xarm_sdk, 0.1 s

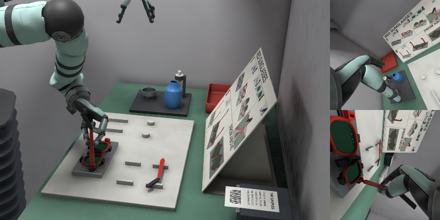R 402 -291 925, -23 -76 -61, 94 -33 6, 0, tips 12 31 104, 13 48 105, 6 38 52. L 558 35 1156, 0 0 -100, -100 0 0, 81, tips 13 10 103, 18 -89 104, 3 -90 105. Base. Camera 370 -1304 1472, 19 89 -41, 98 -20 3
right.set_servo_cartesian([402.4, -291.5, 924.8, 174.4, 52.1, 66.3])
right.set_gripper_position(0)
right.move_thumb(12.2, 31.3, 103.8)
right.move_index(13.3, 48.2, 105.2)
right.move_middle(5.7, 38.0, 52.2)
left.set_servo_cartesian([558.0, 34.5, 1155.6, -179.8, 0.1, -90.0])
left.set_gripper_position(850)
left.move_thumb(12.7, 10.3, 103.3)
left.move_index(17.8, -89.1, 104.3)
left.move_middle(3.5, -89.5, 105.2)
base.move(0.0, 0.0, 0.0)

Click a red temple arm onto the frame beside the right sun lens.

right.set_servo_cartesian([402.4, -291.5, 921.4, 174.5, 52.1, 66.3])
right.set_gripper_position(5)
right.move_thumb(13.6, 37.7, 101.8)
right.move_index(14.5, 41.7, 102.8)
left.set_servo_cartesian([558.3, 34.4, 1155.3, -179.9, 0.1, -90.0])
base.move(0.0, -0.1, 0.0)
